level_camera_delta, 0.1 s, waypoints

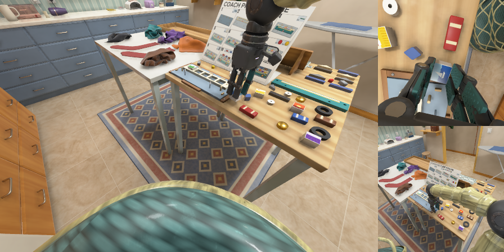R 180 255 409, 0 100 0, -83 0 -56, 32. Base. Camera 1135, 0 74 67, 100 0 0

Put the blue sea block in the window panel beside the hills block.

R493471513500499500468 B500500500
